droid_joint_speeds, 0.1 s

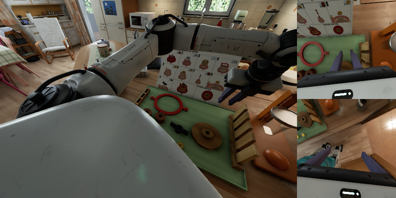R joints -12 131 47 106 137 -102 43, 330 -280 347, 0 0 -100, 0 -100 0, 128. L joints 104 24 -98 83 -97 92 95, 576 159 149, 26 21 -94, 60 -80 -1, 31. Torso joints 398. Base. Head 58 44. Camera 114 70 471, 38 61 -69, 85 -53 0

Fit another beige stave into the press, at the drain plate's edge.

[0.00, 0.01, 0.00, 0.00, 0.01, 0.00, 0.01, 0.00, -0.08, -0.65, 0.00, -0.98, -0.09, -0.15, -0.56, 0.76, 0.000, 0.000, 0.000, 0.00, 0.00, 0.00]
